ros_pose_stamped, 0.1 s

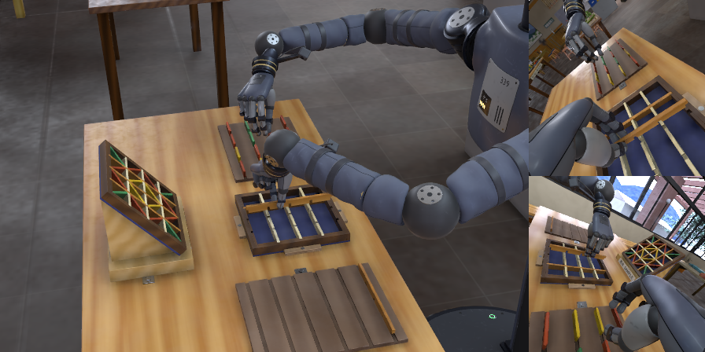R 540 -320 96, 0 34 -94, 57 77 28, 23, tips 15 28 124, 24 66 125, 6 67 125, -10 40 66, -22 39 59. L 564 -59 59, -1 -3 -100, -3 100 -3, 2, tips 15 -38 125, 24 -54 126, 7 -55 126, -10 -41 58, -22 -41 52. Base. Camera 832 1222 929, -16 -84 -53, -98 20 -3
right_pose: {position: {x: 0.5402, y: -0.3199, z: 0.0956}, orientation: {x: -0.297, y: -0.939, z: -0.165, w: 0.052}}
right_gripper: {position: 0.0234}
right_thumb: {thumb_x: 0.0148, thumb_y: 0.0279, thumb_z: 0.1242}
right_index: {index_x: 0.0236, index_y: 0.0659, index_z: 0.1249}
right_middle: {middle_x: 0.0059, middle_y: 0.0667, middle_z: 0.1251}
right_ring: {ring_x: -0.0101, ring_y: 0.0405, ring_z: 0.0662}
right_little: {little_x: -0.0216, little_y: 0.0394, little_z: 0.0595}
left_pose: {position: {x: 0.5640, y: -0.0593, z: 0.0593}, orientation: {x: 0.016, y: -1.000, z: 0.017, w: 0.004}}
left_gripper: {position: 0.0018}
left_thumb: {thumb_x: 0.0147, thumb_y: -0.0377, thumb_z: 0.1249}
left_index: {index_x: 0.0238, index_y: -0.0545, index_z: 0.1257}
left_middle: {middle_x: 0.0069, middle_y: -0.0545, middle_z: 0.1259}
left_ring: {ring_x: -0.0099, ring_y: -0.0412, ring_z: 0.0576}
left_little: {little_x: -0.0217, little_y: -0.0410, little_z: 0.0522}
base: {forward: 0.0000, left: 0.0000, turn_left: 0.000}

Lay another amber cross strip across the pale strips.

right_pose: {position: {x: 0.5401, y: -0.3191, z: 0.0960}, orientation: {x: -0.297, y: -0.939, z: -0.165, w: 0.052}}
right_gripper: {position: 0.0237}
right_thumb: {thumb_x: 0.0147, thumb_y: 0.0276, thumb_z: 0.1243}
right_index: {index_x: 0.0236, index_y: 0.0661, index_z: 0.1249}
right_middle: {middle_x: 0.0059, middle_y: 0.0668, middle_z: 0.1252}
right_little: {little_x: -0.0213, little_y: 0.0395, little_z: 0.0596}
left_pose: {position: {x: 0.5643, y: -0.0585, z: 0.0491}, orientation: {x: 0.016, y: -1.000, z: 0.017, w: 0.004}}
left_gripper: {position: 0.0000}
left_thumb: {thumb_x: 0.0156, thumb_y: -0.0463, thumb_z: 0.1220}
left_index: {index_x: 0.0234, index_y: -0.0511, index_z: 0.1237}
left_middle: {middle_x: 0.0059, middle_y: -0.0499, middle_z: 0.1234}
left_ring: {ring_x: -0.0104, ring_y: -0.0408, ring_z: 0.0582}
left_little: {little_x: -0.0209, little_y: -0.0401, little_z: 0.0527}
